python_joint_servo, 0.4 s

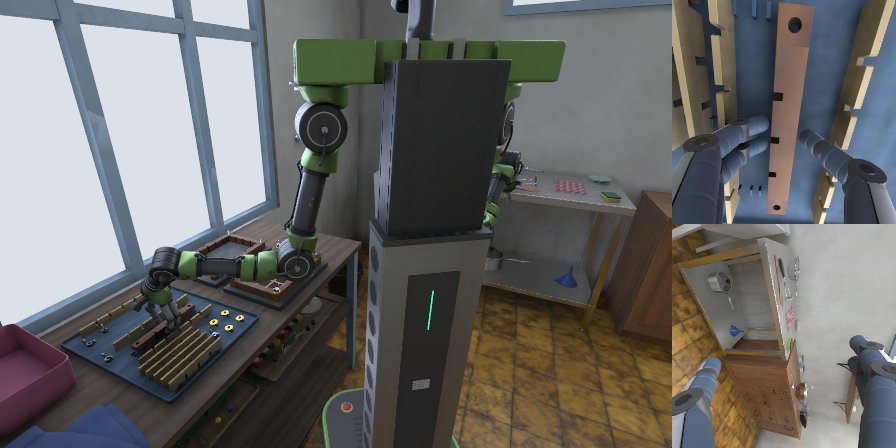R joints 48 2 131 0 -99 0, 432 -609 306, 65 -71 -28, 19 -21 96, 126, tips 0 -75 146, 12 74 147, -12 74 147. L joints 92 7 94 24 -68 141, 103 704 34, 0 0 -100, 56 83 0, 31, tips 0 25 146, 12 -24 147, -12 -24 147. Torso joints 620. Base. Camera -791 317 721, 91 -14 -40, -15 -99 -1
right.servo_j([0.838, 0.042, 2.285, 0.004, -1.735, -0.001])
right.gripper.move(0.126)
right.move_thumb(0.000, -0.075, 0.146)
right.move_index(0.012, 0.074, 0.147)
right.move_middle(-0.012, 0.074, 0.147)
left.servo_j([1.613, 0.116, 1.633, 0.427, -1.188, 2.463])
left.gripper.move(0.031)
left.move_thumb(0.000, 0.025, 0.146)
left.move_index(0.012, -0.024, 0.147)
left.move_middle(-0.012, -0.024, 0.147)
torso.move(0.620)
base.move(0.000, 0.000, 0.000)

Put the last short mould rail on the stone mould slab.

left.servo_j([1.614, 0.115, 1.626, 0.429, -1.180, 2.458])
left.gripper.move(0.026)
left.move_thumb(0.000, 0.020, 0.146)
left.move_index(0.012, -0.020, 0.147)
left.move_middle(-0.012, -0.020, 0.147)
